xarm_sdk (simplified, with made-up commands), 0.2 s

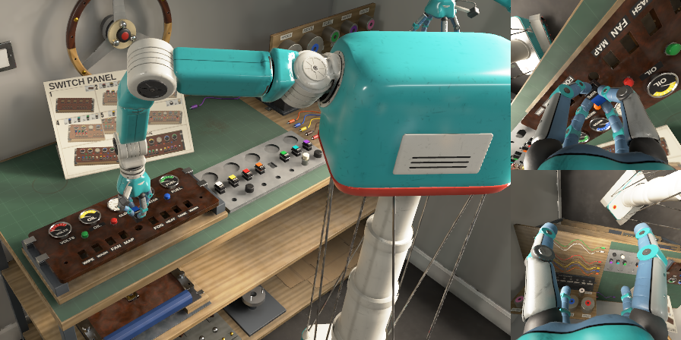R 387 -160 474, 0 0 -100, 0 100 0, 126, tips 0 -73 123, 72 0 123, 0 72 123, -72 0 123. L 86 662 125, 0 1 -100, -58 82 1, 13, tips 0 13 123, 17 0 124, 0 -14 123, -19 0 123. Base. Camera -996 509 1111, 78 -11 -62, -9 -99 6
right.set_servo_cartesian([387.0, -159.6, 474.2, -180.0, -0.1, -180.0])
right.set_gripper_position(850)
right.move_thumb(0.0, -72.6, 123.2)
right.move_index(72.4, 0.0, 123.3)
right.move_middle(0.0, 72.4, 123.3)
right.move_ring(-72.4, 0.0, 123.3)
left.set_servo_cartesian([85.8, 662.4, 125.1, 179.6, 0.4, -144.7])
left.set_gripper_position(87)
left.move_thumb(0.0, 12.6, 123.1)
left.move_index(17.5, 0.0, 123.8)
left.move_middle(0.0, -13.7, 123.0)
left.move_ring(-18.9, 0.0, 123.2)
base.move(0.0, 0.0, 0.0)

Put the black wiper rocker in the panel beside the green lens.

right.set_servo_cartesian([386.6, -159.5, 474.3, -180.0, -0.1, -180.0])
left.set_servo_cartesian([53.4, 704.3, 125.0, 179.6, 0.4, -144.9])
left.set_gripper_position(2)
left.move_thumb(0.0, 1.7, 117.1)
left.move_index(-0.9, 0.0, 115.0)
left.move_middle(0.0, 1.3, 114.6)
left.move_ring(-2.8, 0.0, 115.3)
